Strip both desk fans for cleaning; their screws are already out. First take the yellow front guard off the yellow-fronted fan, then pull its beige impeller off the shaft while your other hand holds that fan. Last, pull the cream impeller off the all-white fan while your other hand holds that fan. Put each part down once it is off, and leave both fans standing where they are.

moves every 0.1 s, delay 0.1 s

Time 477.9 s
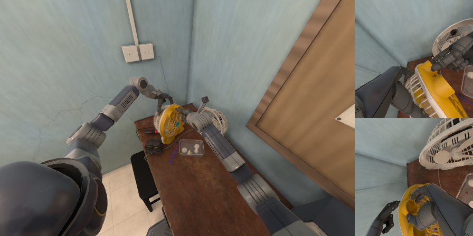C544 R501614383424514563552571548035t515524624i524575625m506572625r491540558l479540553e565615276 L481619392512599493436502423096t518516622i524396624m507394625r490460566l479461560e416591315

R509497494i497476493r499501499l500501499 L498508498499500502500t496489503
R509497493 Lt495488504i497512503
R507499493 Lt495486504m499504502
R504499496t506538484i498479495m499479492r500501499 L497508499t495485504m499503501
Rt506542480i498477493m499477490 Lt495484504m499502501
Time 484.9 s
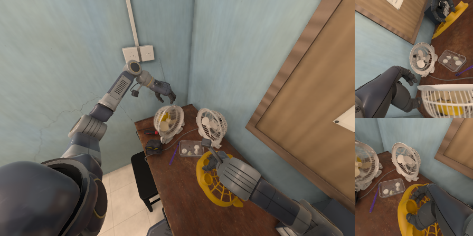C544 R531624305461591515568518571034t516524624i524575625m505572625r490543556l478541551e594616257 L484602387515594530402509518038t515480625i523427625m506426625r490460566l479461560e418585318

Re504489486 Le501492497
Re504486485 Le502491497
Re504485484 Le502490497
Re504485486 Le502490497
Re504485488 Le502490497
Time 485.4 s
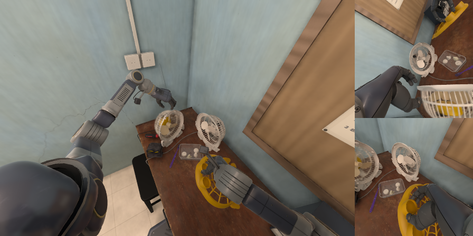C544 R531635305461591515568518571034t516524624i524575625m505572625r490543556l478541551e596620249 L484613387515594530402509519038t515480625i523427625m506426625r490460566l479461560e418591316

Re503485489 Le502491498
Re503486491 L500499499e502492498
R500499499e503488494 Le502493499
Re502492496 L500498499
hold
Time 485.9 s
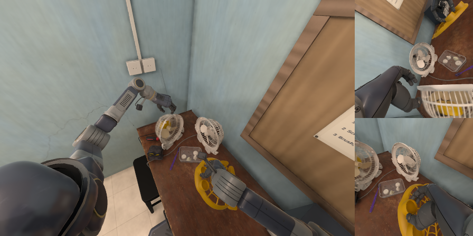C544 R531643305461591515568518571034t516524624i524575625m505572625r490543556l478541551e597620243 L484621388515594530402509518038t515480625i523427625m506426625r490460566l479461560e419595314

hold
hold
hold
R509505498498500495500 L500498498502505500500
R517513497496501490500 L500497497505510500500
R524520496495501487500 L501497497506513501500
